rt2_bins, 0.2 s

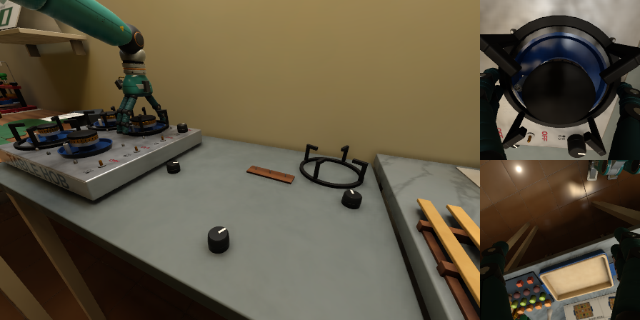R 238 -434 274, 0 0 -100, 0 100 0, 126, tips 0 -75 146, 12 74 147, -12 74 147. L 381 711 75, -3 1 -100, 93 37 -2, 126, tips 0 79 143, 12 -79 144, -12 -79 144. Base. Head 45 26. Camera 173 65 240, 63 64 -44, 71 -71 0

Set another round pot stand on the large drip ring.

0 128 128 128 128 128 128 0 128 128 128 128 128 128 128 128 128 128 128 124 128 128 128 0 128 128 128 128 128 128 128 128 128 128 128 128 128 128
